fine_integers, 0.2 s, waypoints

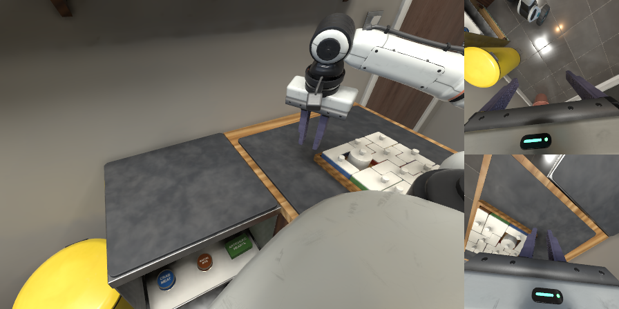R 280 -530 148, 4 -25 -97, 99 13 1, 26. L 322 417 127, 0 1 -100, -68 73 0, 128. Base. Head -48 40. Camera 128 -63 477, 52 -57 -64, -74 -67 0
27976,-52981,14786,19336,22055,-2447,2622,32235,41665,12652,-11543,29170,57,12800,0,0,0,-8322,6967

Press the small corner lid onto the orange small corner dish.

28148,-52298,14935,19382,22106,-2368,2622,32211,41637,12655,-11543,29171,44,12800,0,0,1,-8294,6971
